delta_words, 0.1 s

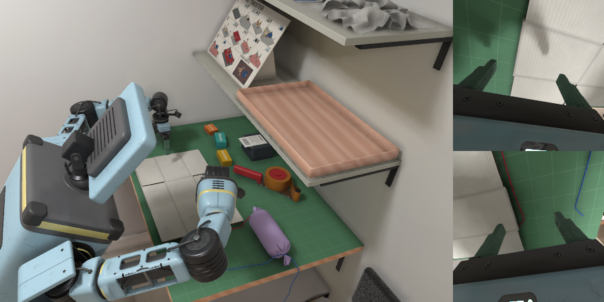R 20 936 901, -2 100 5, 42 6 -91, 90. L -208 974 1383, 8 98 -16, 41 -18 -90, 110. Base. Camera 1861, 4 58 82, 100 -7 0

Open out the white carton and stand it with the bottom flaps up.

R right 0 L right 0 B500500500
